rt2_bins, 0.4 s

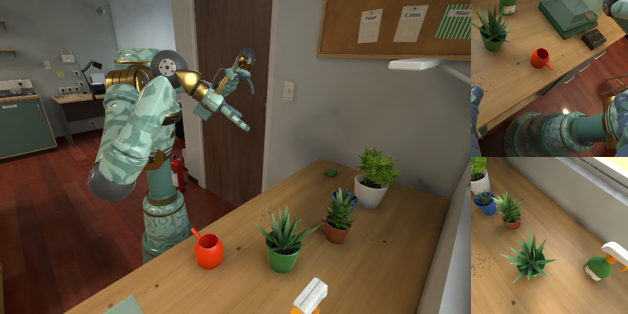R 335 -354 1307, 82 0 -58, 8 -99 10, 83, tips 0 -69 83, 0 68 85. L 322 62 1316, -15 -81 -57, -94 -5 33, 83, tips 0 50 96, 0 -49 97. Camera 321 -798 1441, -2 91 -42, 100 2 0

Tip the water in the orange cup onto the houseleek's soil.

0 115 129 55 132 133 114 0 128 130 129 128 126 129 128 128 128 128 128 128 0 128 128 128 128 128 128
